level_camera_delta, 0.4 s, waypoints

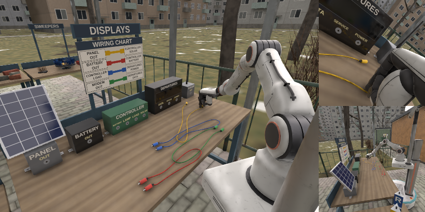R 312 574 1153, -16 96 24, -53 -29 80, 0, tips 30 62 114, 25 66 176, 9 62 106, -14 57 94, -32 55 85. Base. Camera 594, 0 44 90, 100 1 0

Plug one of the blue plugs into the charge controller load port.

R541499467499500500500t500500500i500503501m500500500r500500501l501500500 B500500500
